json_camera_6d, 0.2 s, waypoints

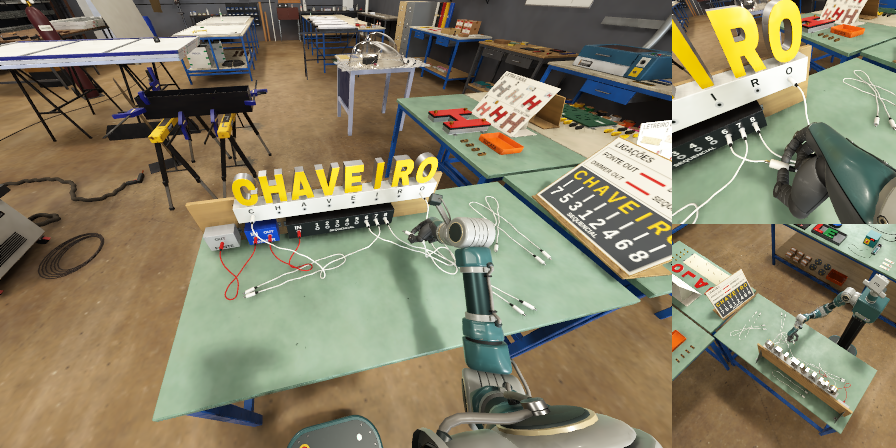R 235 39 712, -58 40 71, 54 -46 70, 1, tips 17 34 106, 19 56 108, 7 45 65, -10 42 58, -22 41 52. Base. Head -11 46. Camera 670, 0 -70 -72
{"arm": {"position": [0.235, 0.039, 0.712], "rotation": [-0.609, -0.792, -0.044, 0.544, -0.457, 0.704], "gripper": 0.001, "thumb": [0.017, 0.034, 0.106], "index": [0.019, 0.056, 0.108], "middle": [0.007, 0.045, 0.065], "ring": [-0.010, 0.042, 0.058], "little": [-0.022, 0.041, 0.052]}, "base": [0.000, 0.000, 0.000], "head": [-0.200, 0.799]}

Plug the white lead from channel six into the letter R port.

{"arm": {"position": [0.236, 0.024, 0.719], "rotation": [-0.511, -0.859, 0.022, 0.663, -0.378, 0.646], "gripper": 0.000, "thumb": [0.017, 0.038, 0.104], "index": [0.020, 0.051, 0.105], "middle": [0.007, 0.045, 0.065], "ring": [-0.010, 0.042, 0.057], "little": [-0.021, 0.041, 0.052]}, "base": [0.000, 0.000, 0.000], "head": [-0.199, 0.799]}
